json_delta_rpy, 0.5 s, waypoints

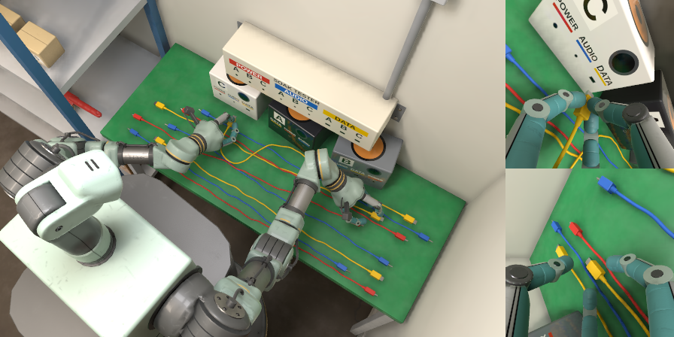R 552 -287 48, 16 -72 -67, -14 66 -74, 44, tips 0 -30 146, 26 15 147, -26 15 147. L 514 191 84, 87 2 -50, 50 2 87, 7, tips 0 5 145, 14 -5 145, -13 -6 145. Base. Camera 60 -323 1372, 27 26 -93, 63 -77 -3

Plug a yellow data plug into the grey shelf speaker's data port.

{"right": {"position": {"x": 0.1, "y": -0.3, "z": -0.3}, "thumb": {"thumb_x": 0.0, "thumb_y": -0.1, "thumb_z": 0.0}, "index": {"index_x": -0.2, "index_y": 0.4, "index_z": -0.7}, "middle": {"middle_x": 0.2, "middle_y": 0.4, "middle_z": -0.7}}, "left": {"position": {"x": 34.9, "y": -6.2, "z": -28.0}, "rotation": {"roll": -0.1, "pitch": 0.1, "yaw": -5.0}, "grip": 0.00, "thumb": {"thumb_x": 0.0, "thumb_y": -3.0, "thumb_z": -2.0}, "index": {"index_x": -15.9, "index_y": 4.1, "index_z": -8.0}, "middle": {"middle_x": 12.7, "middle_y": 4.6, "middle_z": -6.6}}, "base": {"forward": -0.1, "left": 0.0, "turn_left": 0.0}}
